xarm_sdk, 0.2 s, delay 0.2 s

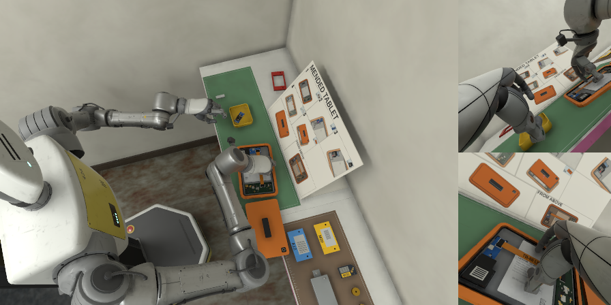R 624 -28 9, 5 11 -99, 91 -41 0, 21, tips 15 25 122, 17 77 123, 7 47 80, -11 43 71. L 574 205 86, 56 -37 -74, -63 40 -67, 23, tips 15 -24 122, 17 -78 124, 7 -47 80, -11 -43 71. Base. Camera 373 -367 1075, 15 39 -91, 88 -47 -6
right.set_servo_cartesian([623.8, -28.3, 9.4, 179.9, -7.1, 65.8])
right.set_gripper_position(170)
right.move_thumb(15.5, 24.9, 122.0)
right.move_index(17.2, 76.6, 123.0)
right.move_middle(7.0, 47.1, 80.1)
right.move_ring(-10.6, 43.2, 71.4)
left.set_servo_cartesian([573.5, 205.1, 86.3, -138.1, -0.4, -123.0])
left.set_gripper_position(185)
left.move_thumb(15.3, -23.7, 122.1)
left.move_index(17.1, -78.0, 123.7)
left.move_middle(6.8, -46.9, 80.0)
left.move_ring(-10.8, -43.5, 71.4)
base.move(0.0, 0.0, 0.0)

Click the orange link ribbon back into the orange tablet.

right.set_servo_cartesian([614.5, -46.2, 40.4, 180.3, -9.5, 66.0])
right.set_gripper_position(95)
right.move_thumb(16.2, 31.8, 121.1)
right.move_index(17.8, 69.7, 122.2)
right.move_middle(6.9, 47.1, 76.3)
right.move_ring(-10.5, 43.2, 68.4)
left.set_servo_cartesian([573.5, 205.0, 86.3, -138.1, -0.5, -123.0])
left.set_gripper_position(184)
left.move_thumb(15.5, -23.4, 122.2)
left.move_middle(6.9, -46.9, 80.1)
left.move_ring(-10.7, -43.5, 71.5)
